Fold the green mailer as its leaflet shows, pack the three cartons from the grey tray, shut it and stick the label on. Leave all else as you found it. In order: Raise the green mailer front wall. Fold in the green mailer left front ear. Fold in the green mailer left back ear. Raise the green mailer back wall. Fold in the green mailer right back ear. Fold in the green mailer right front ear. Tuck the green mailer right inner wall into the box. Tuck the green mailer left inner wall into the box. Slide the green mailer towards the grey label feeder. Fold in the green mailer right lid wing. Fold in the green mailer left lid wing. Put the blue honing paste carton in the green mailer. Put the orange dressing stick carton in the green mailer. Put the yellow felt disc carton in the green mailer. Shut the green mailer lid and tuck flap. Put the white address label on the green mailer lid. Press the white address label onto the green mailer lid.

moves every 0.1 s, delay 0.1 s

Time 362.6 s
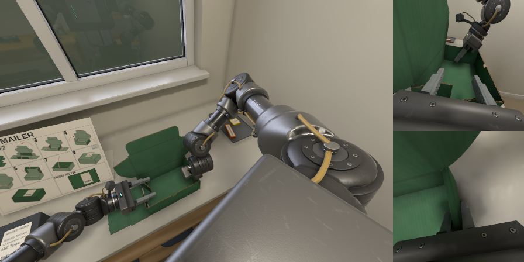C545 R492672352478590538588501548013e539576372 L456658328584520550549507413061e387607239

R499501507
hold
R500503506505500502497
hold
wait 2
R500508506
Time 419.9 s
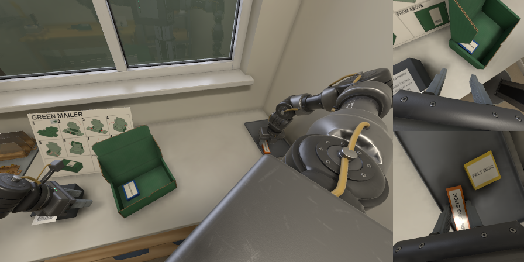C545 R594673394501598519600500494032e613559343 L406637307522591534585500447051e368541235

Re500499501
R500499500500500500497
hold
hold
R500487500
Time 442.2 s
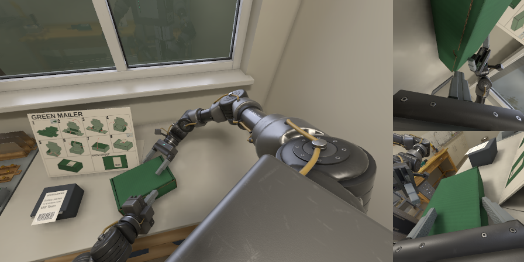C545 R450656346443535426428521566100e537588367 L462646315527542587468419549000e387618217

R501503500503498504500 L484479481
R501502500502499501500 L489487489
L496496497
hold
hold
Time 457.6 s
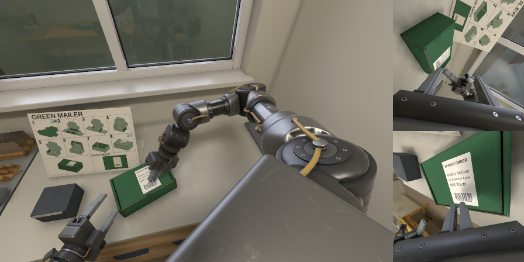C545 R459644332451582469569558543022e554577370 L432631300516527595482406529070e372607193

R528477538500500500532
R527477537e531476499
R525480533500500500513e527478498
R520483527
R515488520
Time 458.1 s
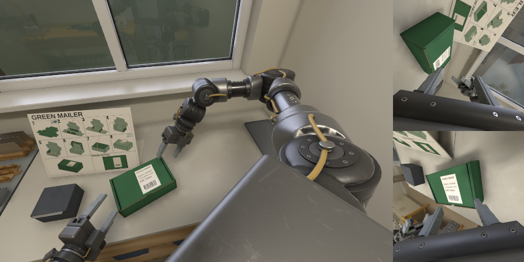C545 R473633350451582470569558543070e569567369 L432631300516527595482406529070e372608193

R507493511
hold
hold
hold
hold
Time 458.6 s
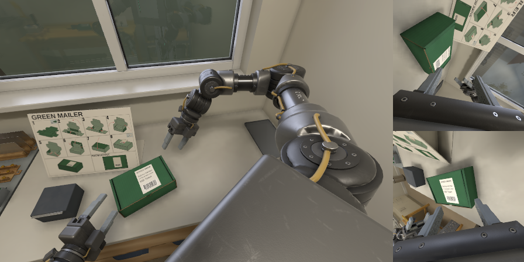C545 R476630354451582470569558543070e571565369 L432631300516527595482406529070e372607193

hold
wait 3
R501500500
hold
hold
hold
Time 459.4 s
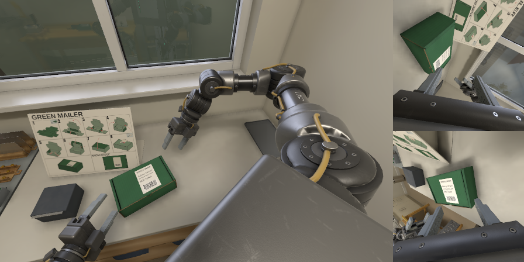C545 R476630354451582470569558543070e571565369 L432631300516527595482406529070e372607193

hold
hold
hold
hold
hold
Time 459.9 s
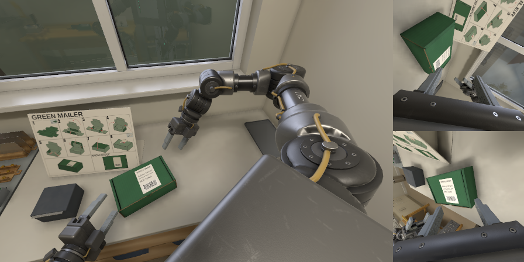C545 R476630354451582470569558543070e571565369 L432631300516527595482406529070e372607193

hold
hold
hold
hold
hold
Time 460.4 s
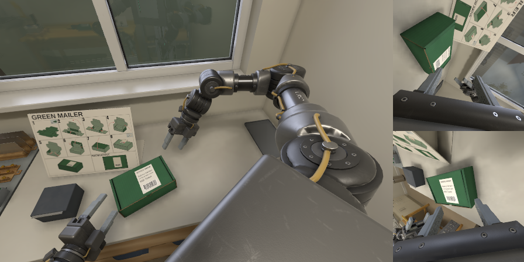C545 R476630354451582470569558543070e571565369 L432631300516527595482406530070e372607193

done
